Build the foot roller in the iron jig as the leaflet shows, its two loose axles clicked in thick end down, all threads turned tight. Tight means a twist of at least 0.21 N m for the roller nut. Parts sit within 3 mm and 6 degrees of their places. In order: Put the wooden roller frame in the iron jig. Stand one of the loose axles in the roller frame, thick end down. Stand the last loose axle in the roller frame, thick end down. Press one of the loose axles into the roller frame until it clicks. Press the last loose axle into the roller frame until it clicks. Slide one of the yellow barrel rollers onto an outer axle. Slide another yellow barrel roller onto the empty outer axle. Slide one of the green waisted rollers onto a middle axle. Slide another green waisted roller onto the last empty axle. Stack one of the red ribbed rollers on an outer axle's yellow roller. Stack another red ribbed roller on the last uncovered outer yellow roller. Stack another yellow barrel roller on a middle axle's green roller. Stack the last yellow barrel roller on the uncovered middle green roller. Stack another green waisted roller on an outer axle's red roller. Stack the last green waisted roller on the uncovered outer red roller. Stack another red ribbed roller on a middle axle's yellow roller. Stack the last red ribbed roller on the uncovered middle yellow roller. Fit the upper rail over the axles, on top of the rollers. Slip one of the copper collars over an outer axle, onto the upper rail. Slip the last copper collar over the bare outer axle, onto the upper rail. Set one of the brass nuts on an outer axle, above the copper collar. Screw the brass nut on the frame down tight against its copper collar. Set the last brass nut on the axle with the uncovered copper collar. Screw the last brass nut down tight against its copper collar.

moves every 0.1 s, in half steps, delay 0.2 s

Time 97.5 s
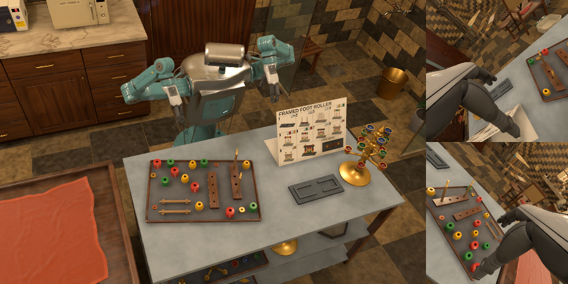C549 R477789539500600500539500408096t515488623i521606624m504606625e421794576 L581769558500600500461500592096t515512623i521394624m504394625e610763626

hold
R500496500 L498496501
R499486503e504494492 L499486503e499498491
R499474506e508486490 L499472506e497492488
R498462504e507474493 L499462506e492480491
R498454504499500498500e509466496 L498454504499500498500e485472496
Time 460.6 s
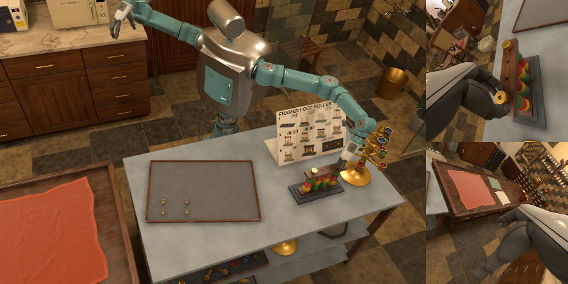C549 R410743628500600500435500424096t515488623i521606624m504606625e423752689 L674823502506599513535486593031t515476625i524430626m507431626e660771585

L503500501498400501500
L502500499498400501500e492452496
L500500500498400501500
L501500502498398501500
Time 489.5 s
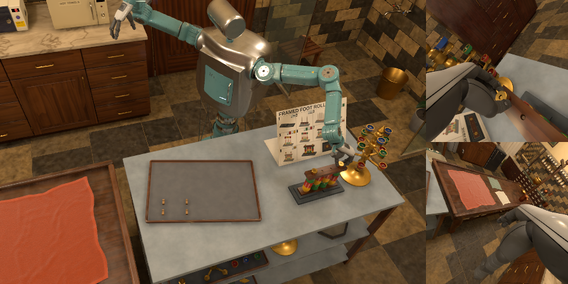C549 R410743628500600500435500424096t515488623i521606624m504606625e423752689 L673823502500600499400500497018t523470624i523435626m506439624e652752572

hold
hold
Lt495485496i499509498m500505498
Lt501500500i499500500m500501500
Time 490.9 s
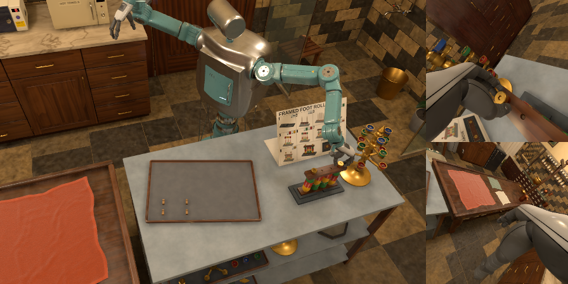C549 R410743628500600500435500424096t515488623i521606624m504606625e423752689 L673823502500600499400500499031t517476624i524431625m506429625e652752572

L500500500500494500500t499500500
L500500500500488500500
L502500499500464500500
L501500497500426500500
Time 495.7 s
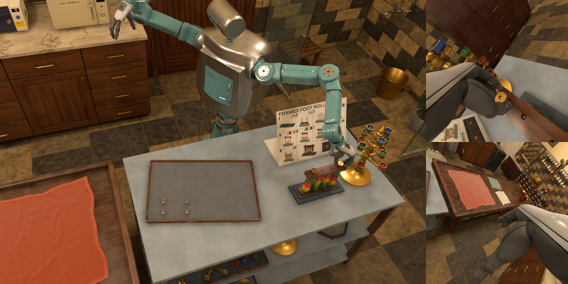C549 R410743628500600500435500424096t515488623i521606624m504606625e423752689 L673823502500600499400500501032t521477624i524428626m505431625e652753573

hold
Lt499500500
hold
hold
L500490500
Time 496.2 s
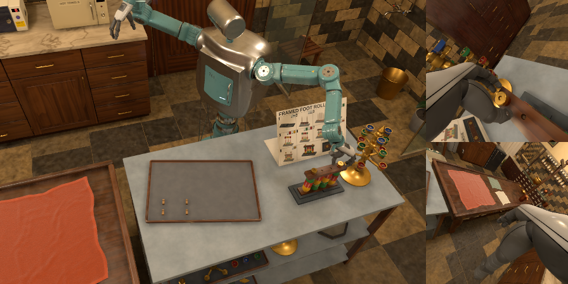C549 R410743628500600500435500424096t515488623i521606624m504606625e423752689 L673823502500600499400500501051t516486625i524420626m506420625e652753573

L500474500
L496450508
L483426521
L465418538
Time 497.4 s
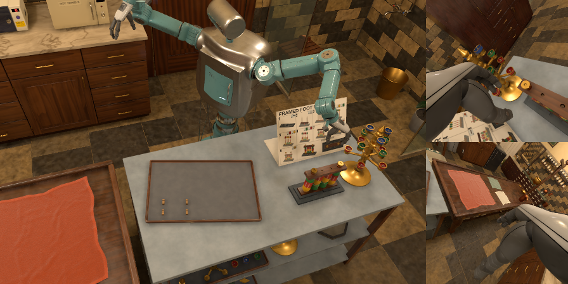C549 R410743628500600500435500424096t515488623i521606624m504606625e423752689 L662800515500600499400500501051t516486625i524420626m506421625e652742587

hold
hold
hold
hold
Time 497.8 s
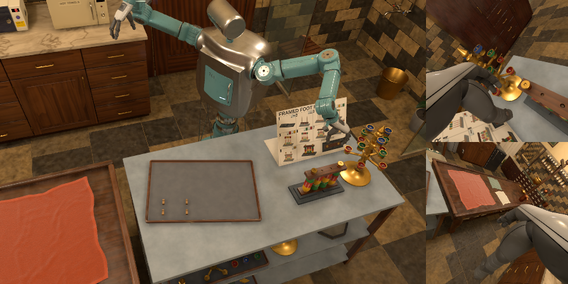C549 R410743628500600500435500424096t515488623i521606624m504606625e423752689 L662800515500600499400500501051t516486625i524420626m506421625e652742587

hold
hold
hold
hold
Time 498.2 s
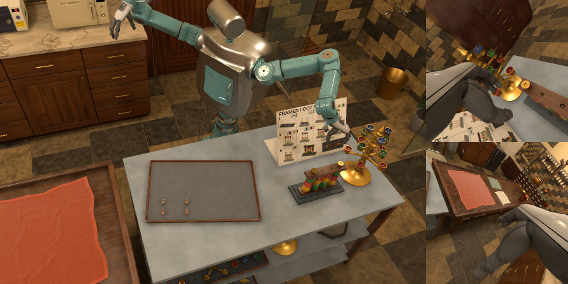C549 R410743628500600500435500424096t515488623i521606624m504606625e423752689 L662800515500600499400500501051t516486625i524420626m506421625e652742587

done
